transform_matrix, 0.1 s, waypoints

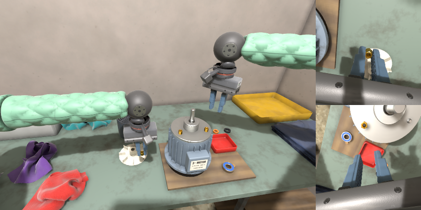R 523 -410 276, 0 0 -100, 90 44 0, 23. L 556 -129 121, 0 0 -100, 21 98 0, 12. Camera 146 -38 568, 81 -31 -50, -36 -93 0
right matrix: -0.442 0.897 0.001 0.523 0.897 0.442 -0.003 -0.410 -0.003 0.000 -1.000 0.276; gripper: 0.023
left matrix: -0.977 0.212 0.001 0.556 0.212 0.977 -0.001 -0.129 -0.001 -0.001 -1.000 0.121; gripper: 0.012

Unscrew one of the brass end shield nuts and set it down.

right matrix: -0.321 0.947 0.000 0.507 0.947 0.321 -0.003 -0.377 -0.003 -0.001 -1.000 0.271
left matrix: -0.983 0.186 -0.002 0.560 0.186 0.983 -0.002 -0.125 0.002 -0.002 -1.000 0.065; gripper: 0.000
